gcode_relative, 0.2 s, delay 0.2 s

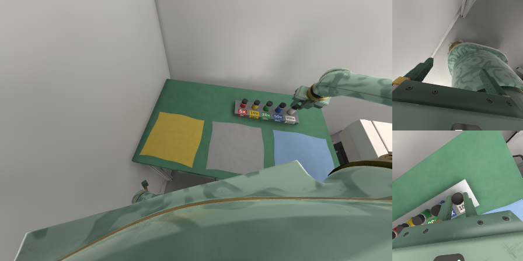R 407 -584 857, 26 -23 -94, -67 -74 0, 26. L 178 183 560, 0 1 -100, 0 -100 -1, 110. Base. Camera 130 -15 1352, 46 -12 -88, -24 -97 0

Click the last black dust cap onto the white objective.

T1 G91 G1 X-0.1 Y0.2 Z-1.5 A0.0 B0.0 C0.0 S0.2
